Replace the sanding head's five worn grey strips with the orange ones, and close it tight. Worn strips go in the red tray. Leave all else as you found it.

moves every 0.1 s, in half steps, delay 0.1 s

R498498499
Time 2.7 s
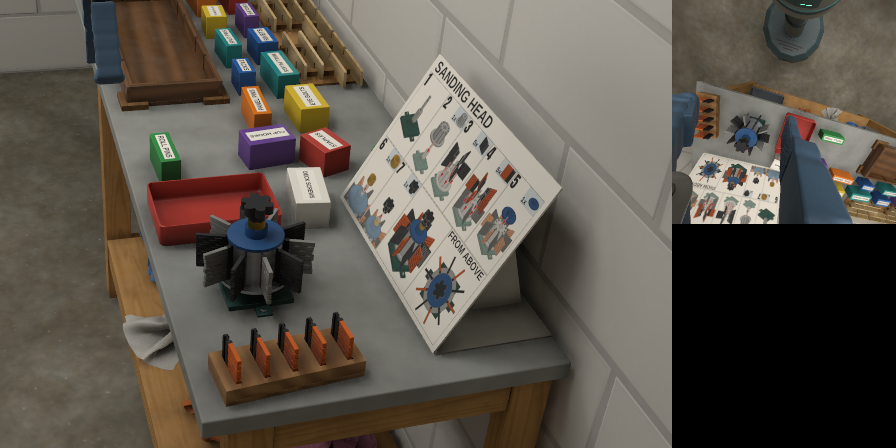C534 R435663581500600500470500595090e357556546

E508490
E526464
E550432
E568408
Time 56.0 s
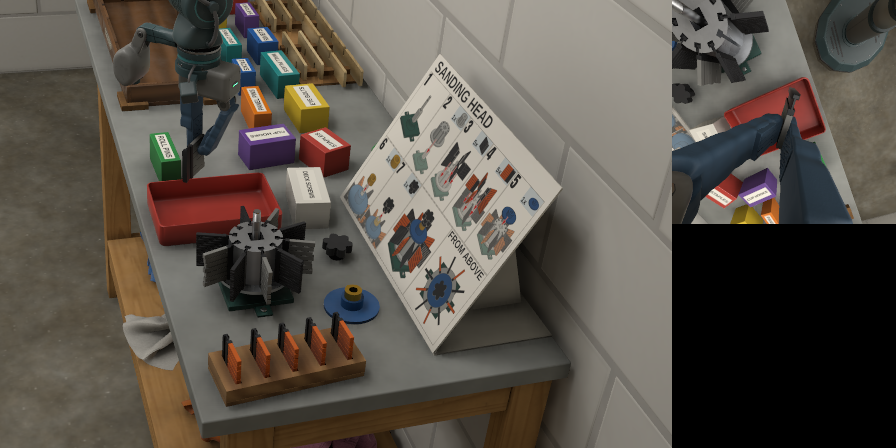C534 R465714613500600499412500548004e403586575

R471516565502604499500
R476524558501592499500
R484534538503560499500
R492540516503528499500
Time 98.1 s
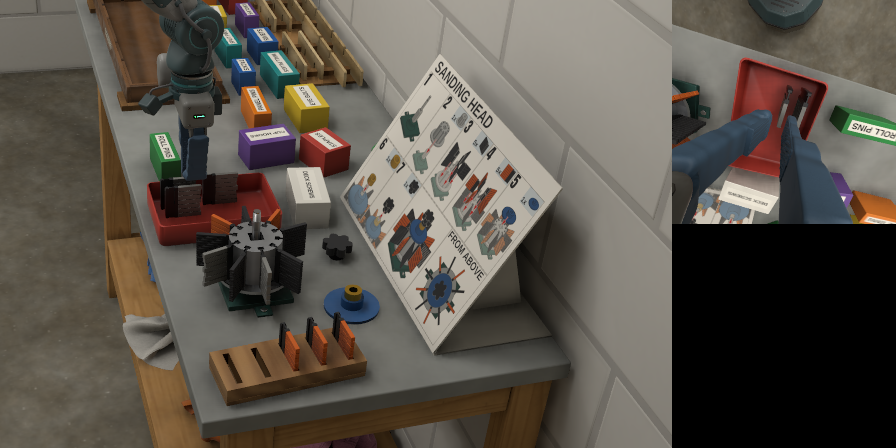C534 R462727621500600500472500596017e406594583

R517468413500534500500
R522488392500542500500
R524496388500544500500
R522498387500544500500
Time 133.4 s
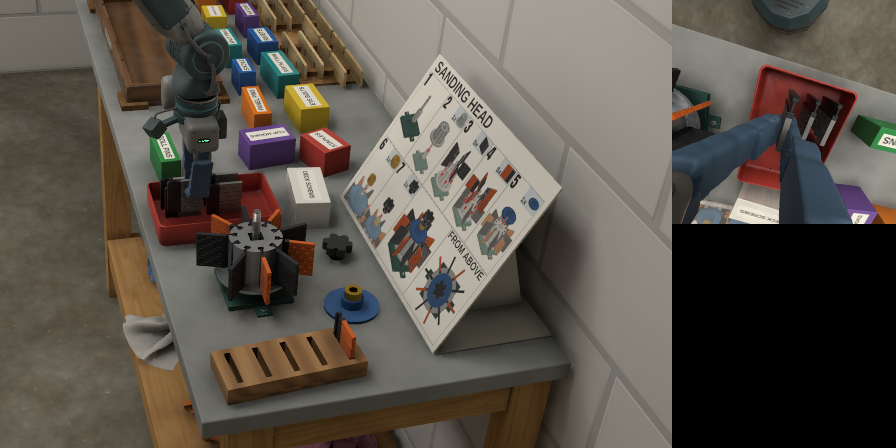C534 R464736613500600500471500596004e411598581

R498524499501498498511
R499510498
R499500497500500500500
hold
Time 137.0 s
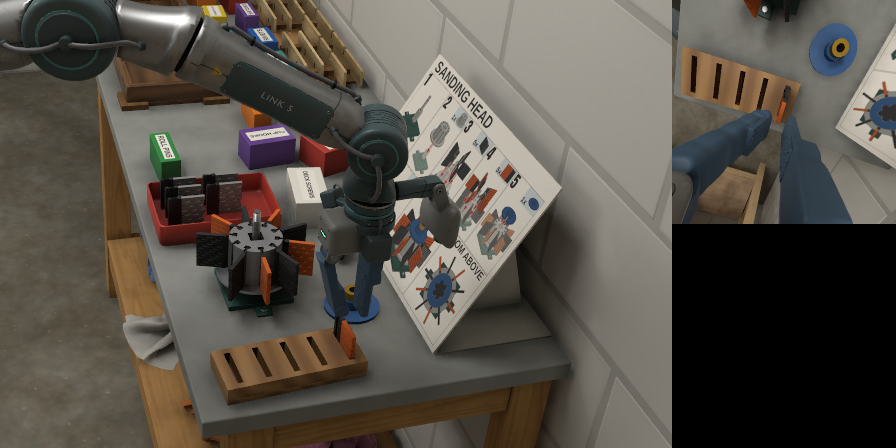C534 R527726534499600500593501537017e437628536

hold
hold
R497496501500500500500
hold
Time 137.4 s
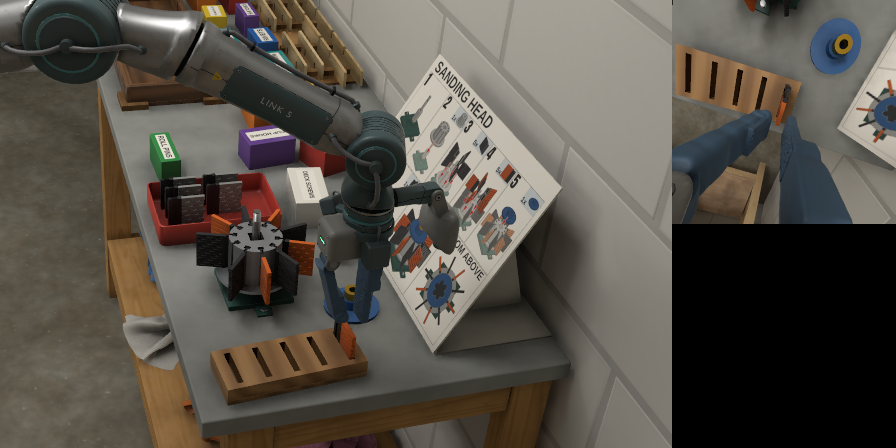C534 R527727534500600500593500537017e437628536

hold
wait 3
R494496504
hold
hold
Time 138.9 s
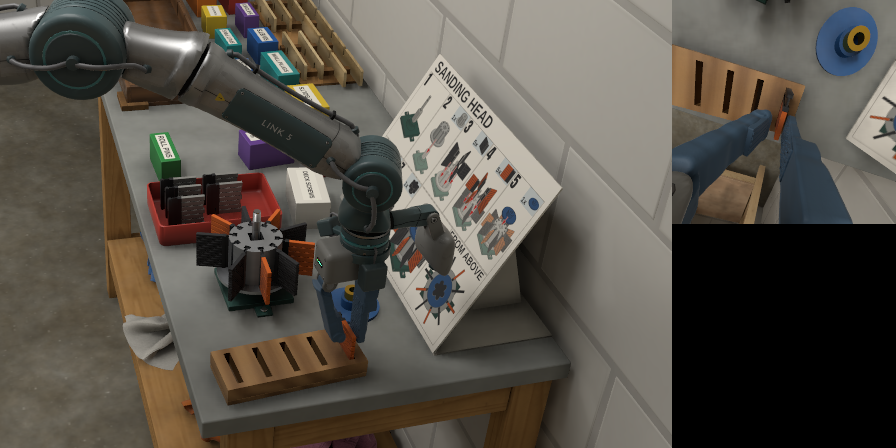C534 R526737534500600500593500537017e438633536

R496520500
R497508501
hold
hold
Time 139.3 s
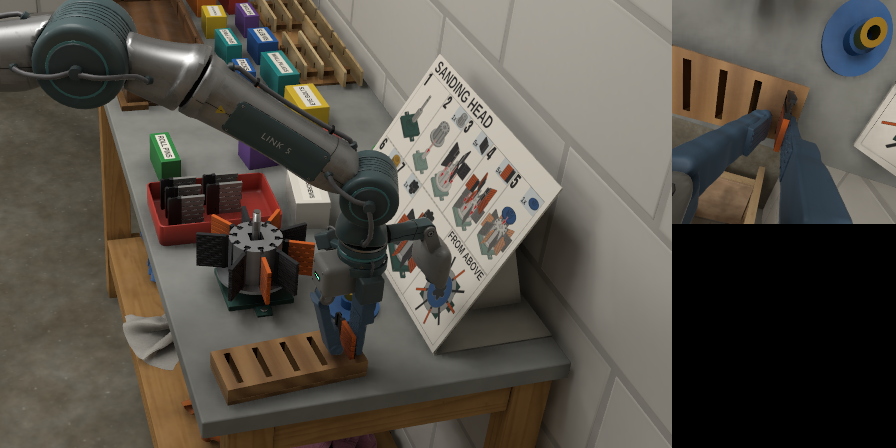C534 R526742534500600500593500537017e439636536

R496496500500500500483
hold
hold
hold
hold
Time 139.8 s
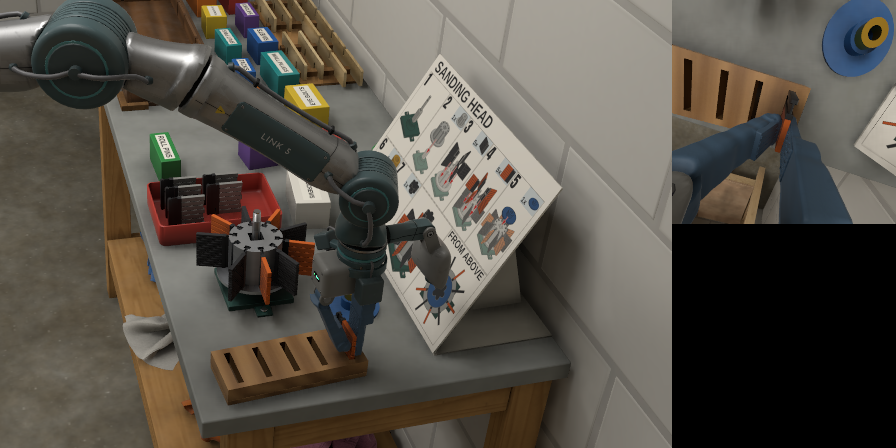C534 R526742534500600500593500537005e439636536

hold
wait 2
R497476503
R497454503
R497434501
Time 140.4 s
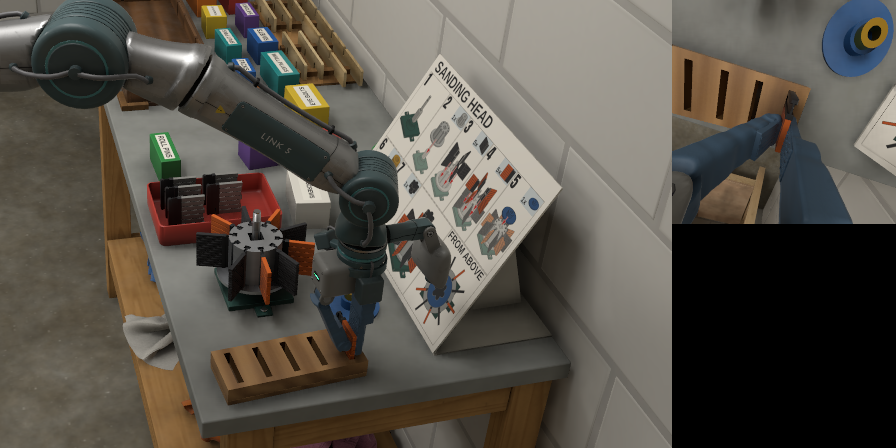C534 R526741534500600500593500537004e439635536

R496428500
R493426501500502500500
R487426506500506500500
R467434519500522500500
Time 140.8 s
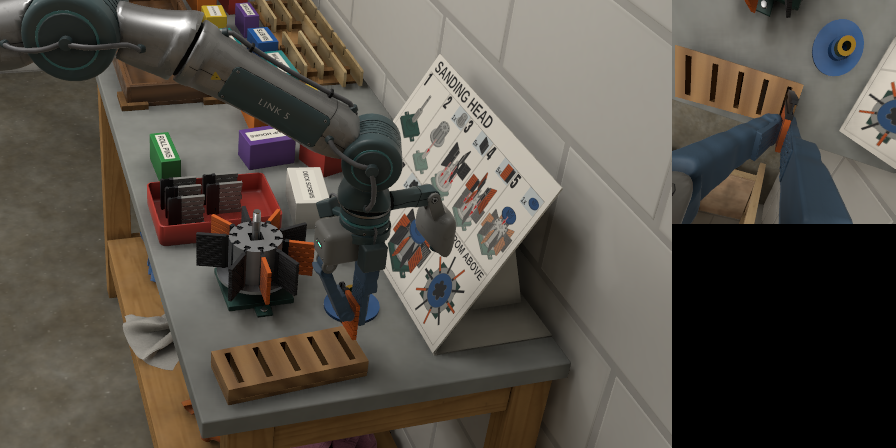C534 R526727534500600500593500536004e436626536

R442448536500542500500
R421462548500558500500
R412472554500564502500
R408478555500568502500
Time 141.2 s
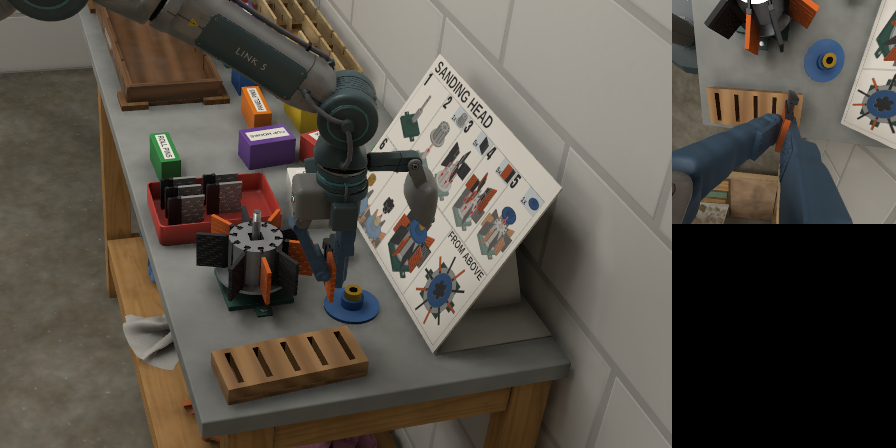C534 R516716540501600500599499510004e429608539

R407480556502568502500
R407480556502568502500
R410480556501568502500
R410478554501568502500
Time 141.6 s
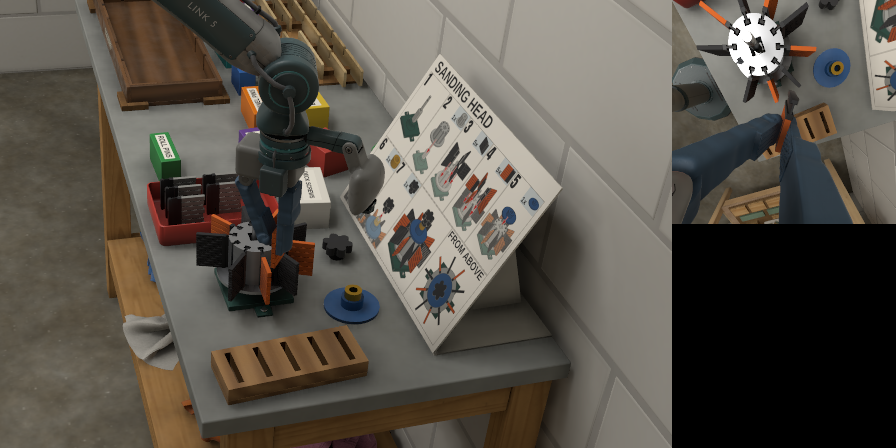C534 R497712551501600500592500461004e418592545

R411482553500566500500
R422502546500558500500
R441522537500544503500
R469532521500524503500
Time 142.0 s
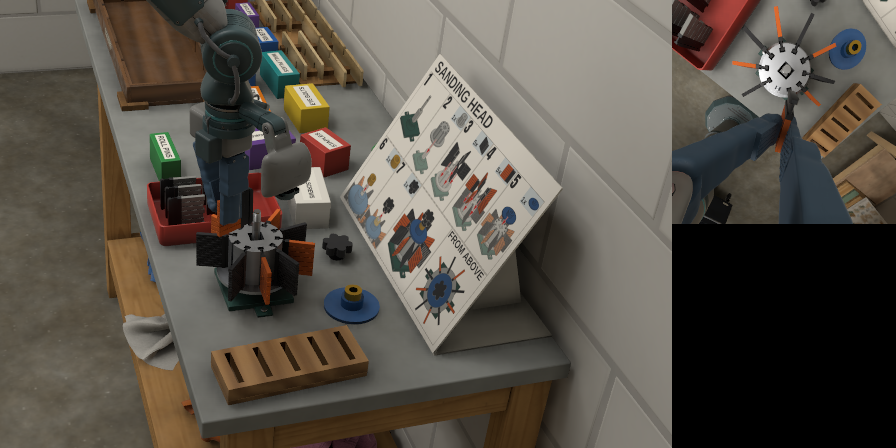C534 R479710562501600500565499424004e407581550

R488530506502510501500
R498516499
hold
R497496501
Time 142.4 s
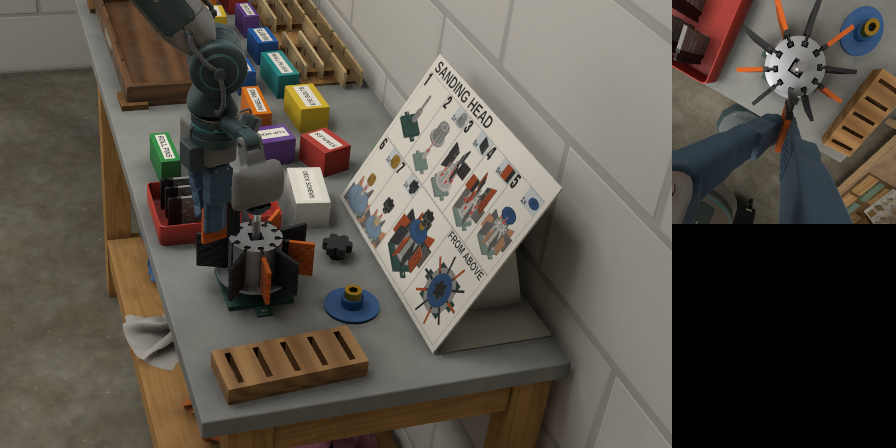C534 R476716565500600500555500417004e408583551

hold
R497498501
hold
hold
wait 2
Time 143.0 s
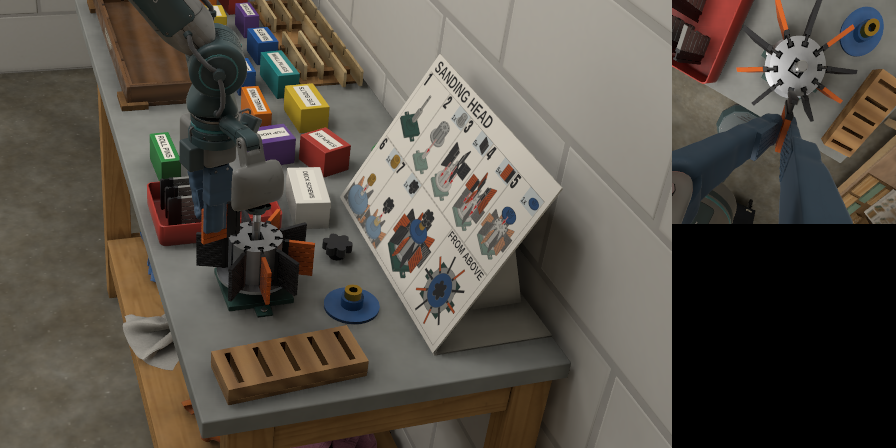C534 R475716565500600500555500417004e408583551

R498498499
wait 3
R500504500
R502510501
R502516501
R499516502
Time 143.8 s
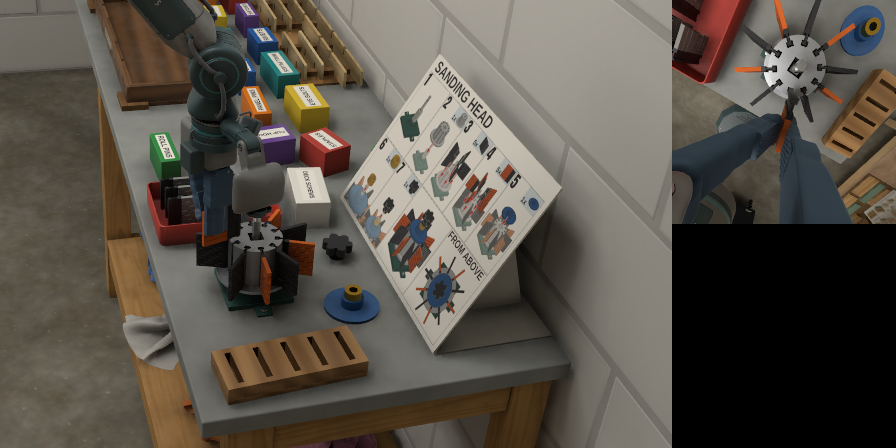C534 R476717564500600500555500417004e409584552

R497516501
R497516501
hold
hold
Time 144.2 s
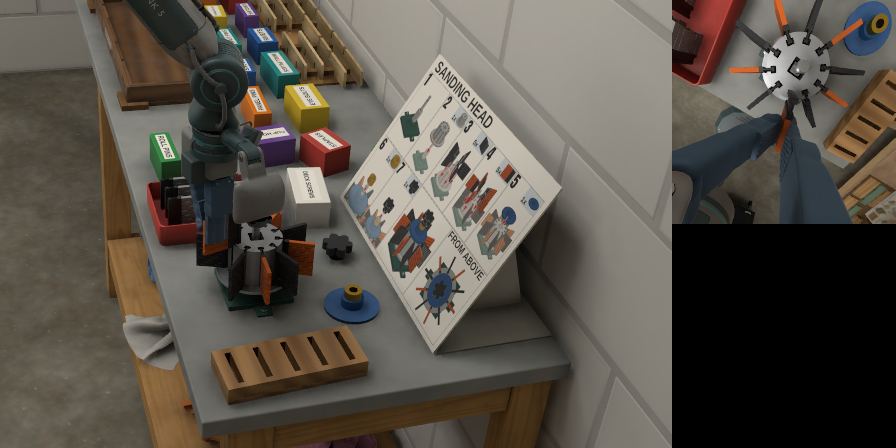C534 R476721565500600500555500417004e411586552

R498496499
hold
R498502499
R497518501
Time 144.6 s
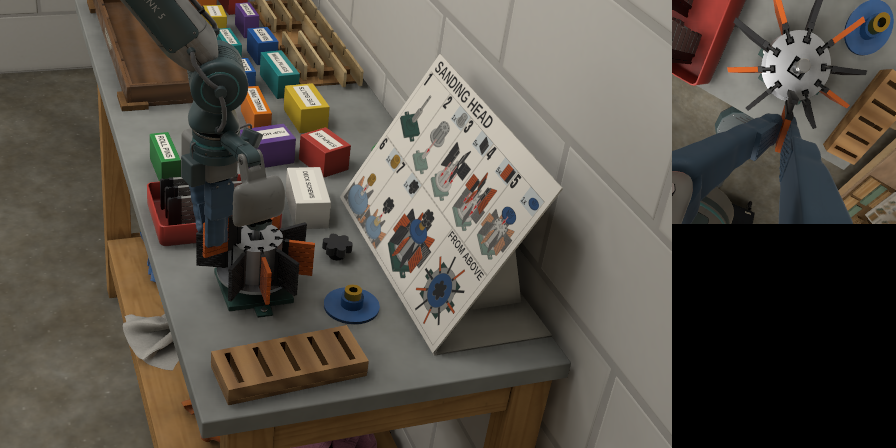C534 R476722564500600500555500417004e412586552

R499536502
R499550502
R498552499
R498540499
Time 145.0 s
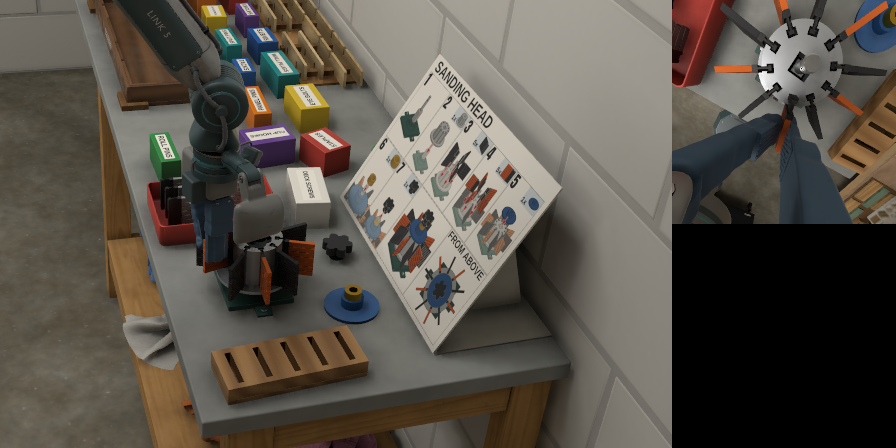C534 R476730565500600500555500417004e415590553

R497524501500500500511
R497510501
hold
hold
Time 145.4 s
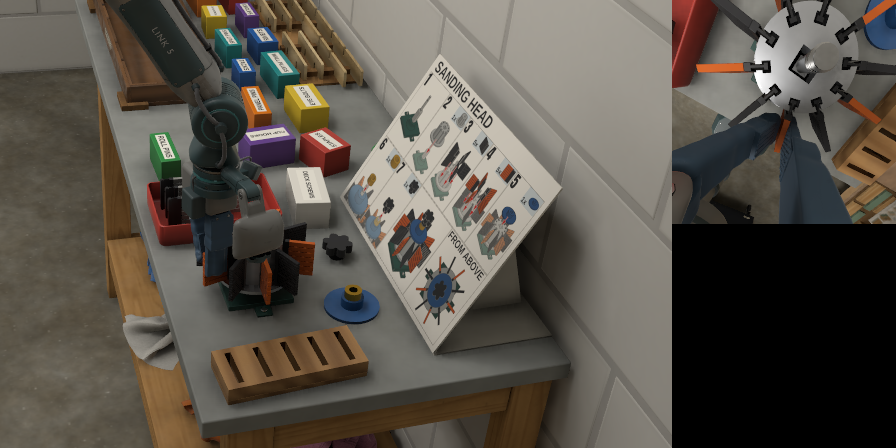C534 R476735564500600500555500417015e418594553

hold
hold
hold
R499478497
R502456494
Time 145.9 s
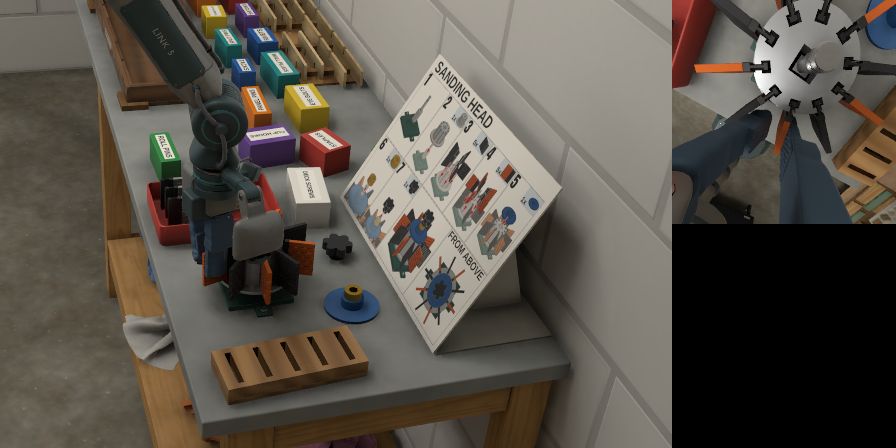C534 R476735565500600500555500417017e418594553

R501436496
R499432497500492500529
R508438496500466500500
R517450490500438500500
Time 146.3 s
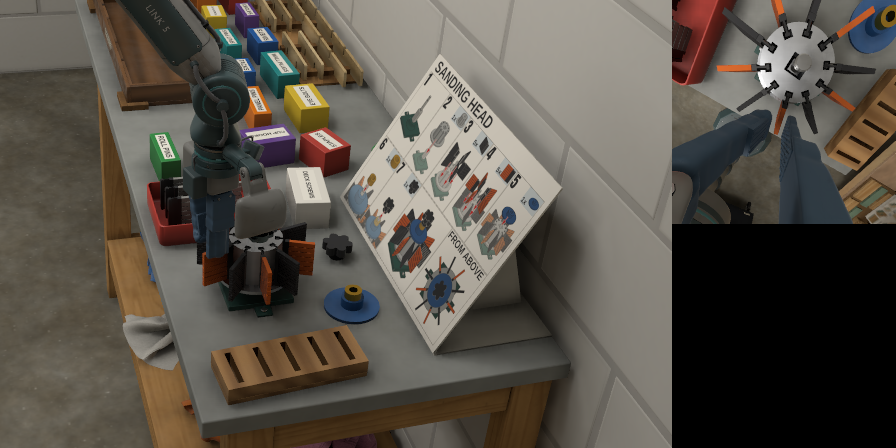C534 R477724564500600500557500418017e413588552

R526474485500416500500
R532492482500402500500
R531504482498396501500
R532502483500394500500
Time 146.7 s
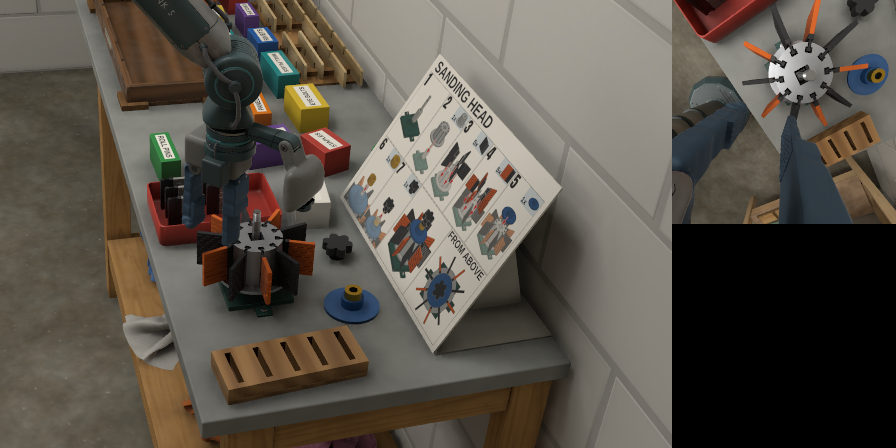C534 R482718561500600500592500461046e413587550

R531502481500394498500
R532500480500396498500
R530502481500396500500
R531504482500396500500
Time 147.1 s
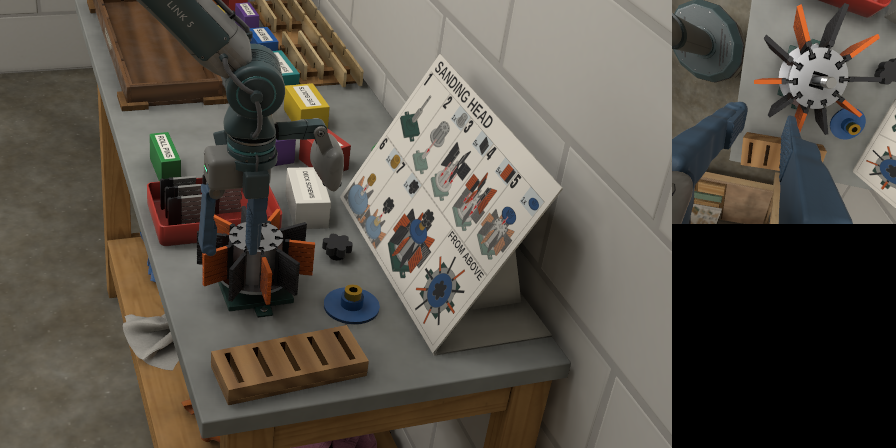C534 R489719557500600500593500536046e417591548

R531502484500394500500
R531502485500394500500
R532500487500396500500
R531502490500396500500
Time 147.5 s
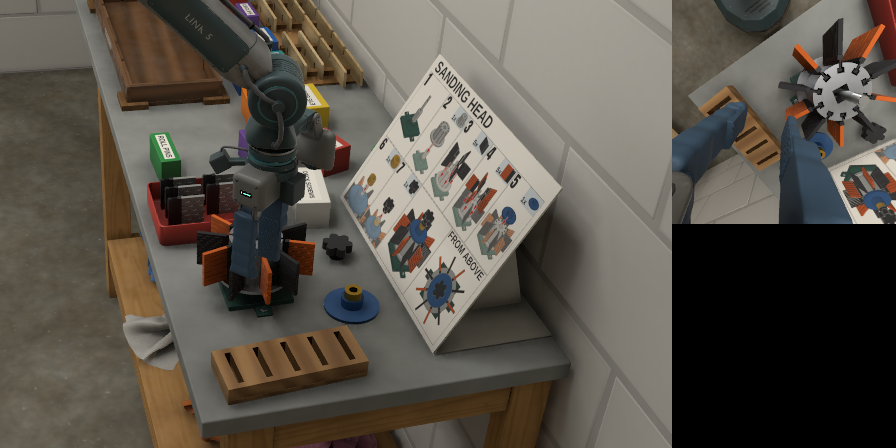C534 R496720554500600500542500591046e421596546

R533502498500394500500
R530504505500394500500
R531502509500396500500
R531502513500396500500
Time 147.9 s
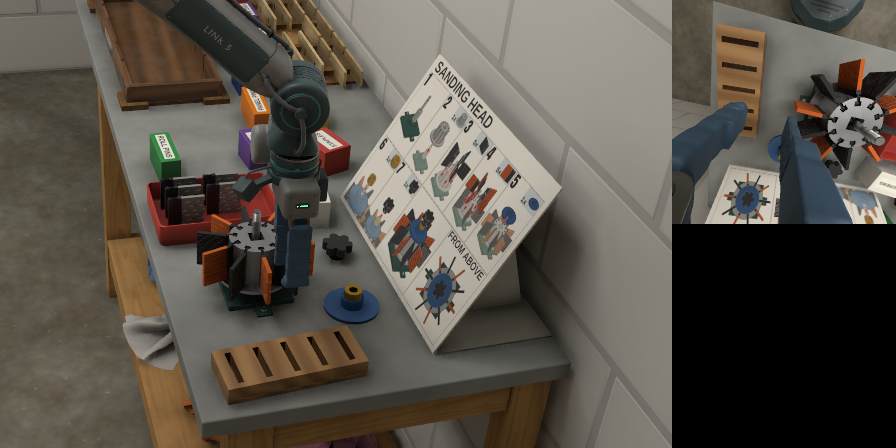C534 R503721552500600500467500594046e425601546

R532500516500394500500
R531502516500394500500
R531502517499396498500
R531502518499396498500
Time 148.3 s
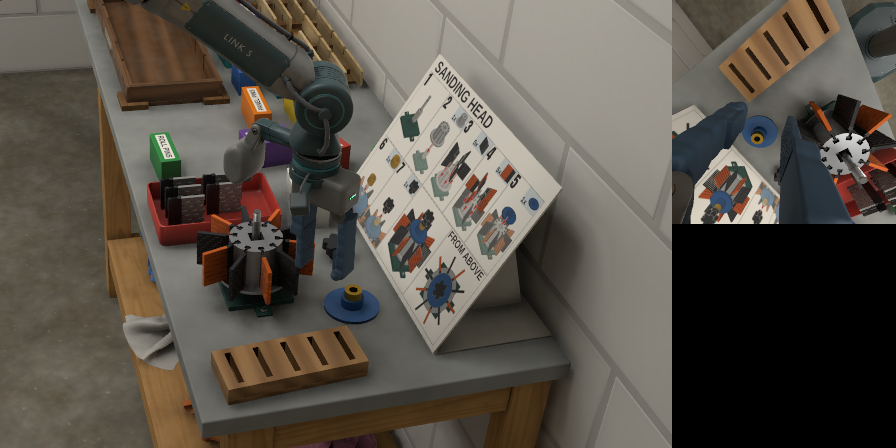C534 R510722555499600500411499545046e428608547

R532502518500396500500
R531502515500394500500
R531502515500394500500
R530504518501396498500
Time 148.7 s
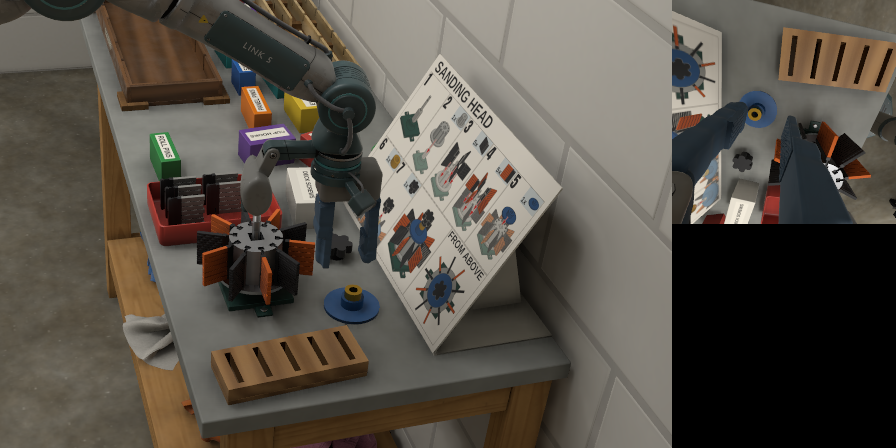C534 R517723559499600500404499471046e432616549

R531510519501400498500
R529520516498410499500
R519530510499440498500
R506536506499470498500
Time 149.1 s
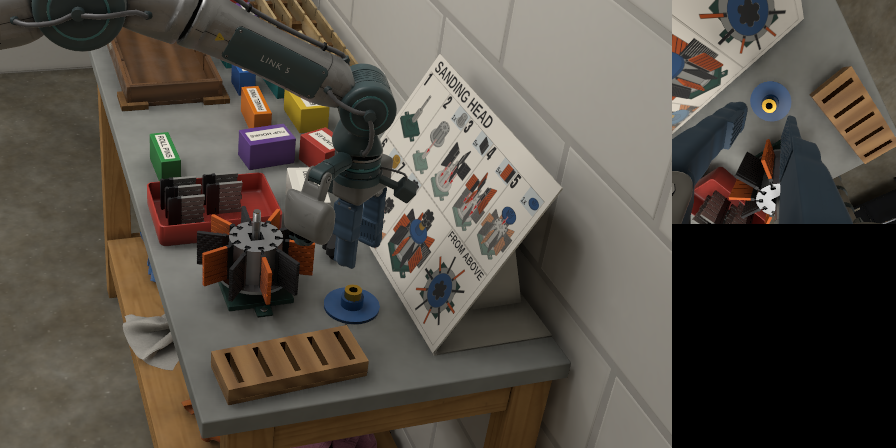C534 R524726562499600500448500415046e436626551

R498524501
hold
hold
hold
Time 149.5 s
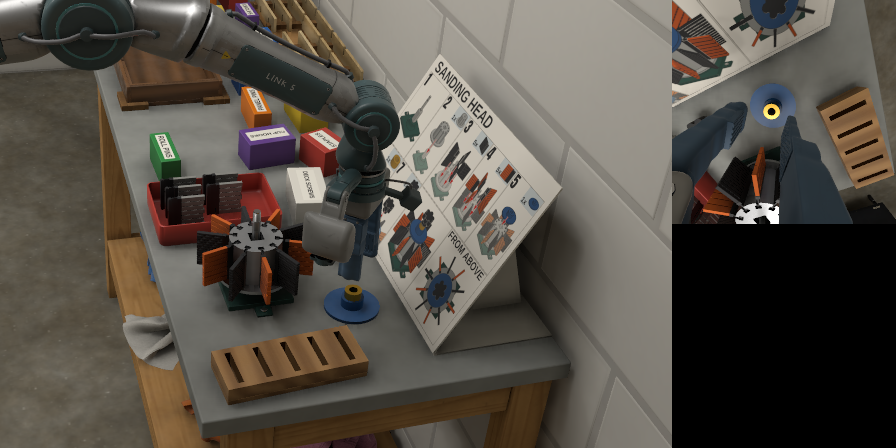C534 R525732563500600500460500409046e437631551

hold
hold
hold
R496516500
R497536499
